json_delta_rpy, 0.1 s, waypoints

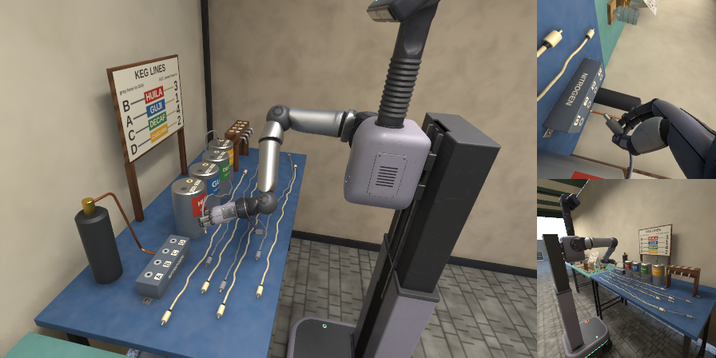R 524 56 165, 78 -33 -54, 52 82 25, 9, tips 13 30 104, 20 53 105, 5 49 105, -8 36 47. Base. Camera 227 743 726, 14 -87 -48, -98 -18 5

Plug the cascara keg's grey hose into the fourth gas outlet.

{"arm": {"position": {"x": 51.1, "y": 1.4, "z": 16.3}, "rotation": {"roll": -13.2, "pitch": -5.8, "yaw": 11.8}, "grip": 0.00, "thumb": {"thumb_x": 0.7, "thumb_y": 14.7, "thumb_z": -5.3}, "index": {"index_x": -1.1, "index_y": -7.6, "index_z": -2.2}, "middle": {"middle_x": -1.0, "middle_y": -6.9, "middle_z": -3.9}, "ring": {"ring_x": 0.0, "ring_y": -0.9, "ring_z": 0.8}}, "base": {"forward": 0.3, "left": 0.0, "turn_left": 0.0}}
